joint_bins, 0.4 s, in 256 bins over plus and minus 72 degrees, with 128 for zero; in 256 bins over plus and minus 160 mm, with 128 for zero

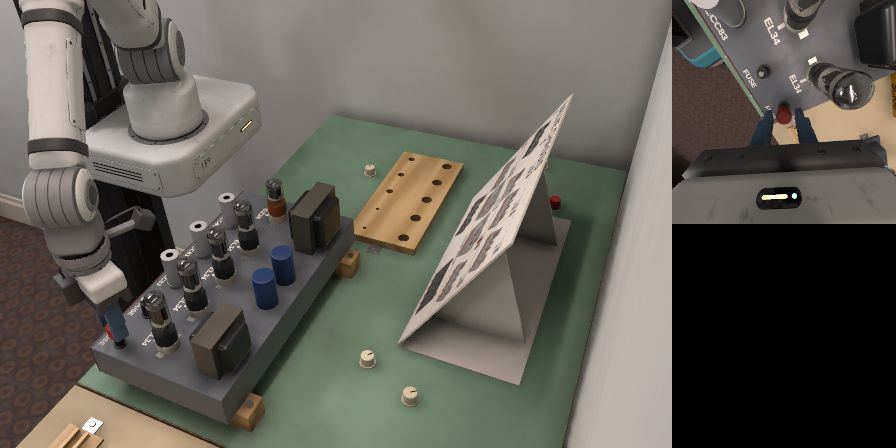R joints 62 37 101 0 42 -131, 318 -482 133, 1 0 -100, 93 -37 0, 30. Torso joints 534. Base. Camera 902 -896 795, -36 69 -62, 90 42 -6

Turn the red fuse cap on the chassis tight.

128 128 128 128 128 128 34 128 128 128 128
